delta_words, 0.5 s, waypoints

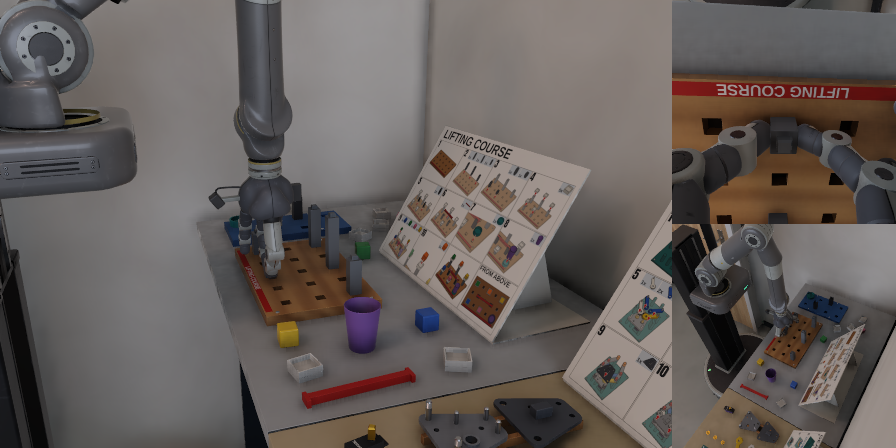R -130 438 1061, -1 100 5, -31 -5 95, 15, tips 0 -21 175, 30 95 176, 0 18 177, -30 95 176. Base. Camera 1282, 0 32 95, 100 1 0

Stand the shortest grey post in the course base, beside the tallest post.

R right 0 tipaway 0 open 9t500496500i500507497m500505501r500507497 B500500500
